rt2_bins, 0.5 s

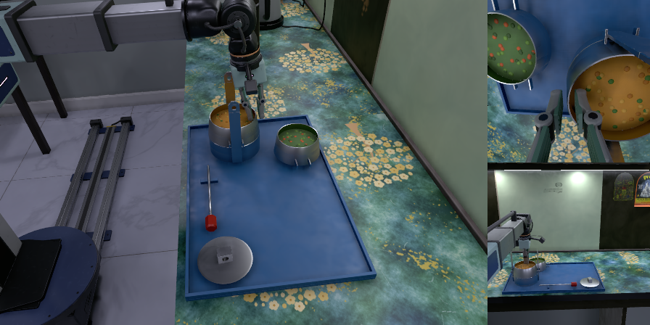R 809 -89 104, 12 0 -99, -99 -1 -12, 14. Camera 726 -807 574, 5 75 -66, 99 -10 -4

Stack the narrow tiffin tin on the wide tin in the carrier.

0 128 127 146 128 130 128 212
